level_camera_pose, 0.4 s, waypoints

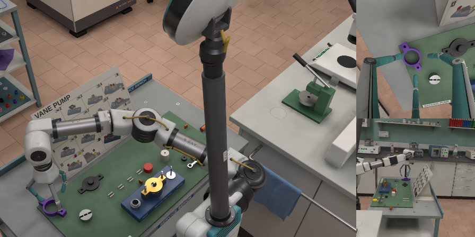R -388 1306 843, 1 100 0, 100 -1 3, 78, tips 0 -45 199, 39 23 199, -39 23 199. Camera 1375, 3 72 70, 100 -5 0
R403826461501600500600499503078t500500500i500500500m500500500

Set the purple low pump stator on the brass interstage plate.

R399829460500600500600500503078i499499500
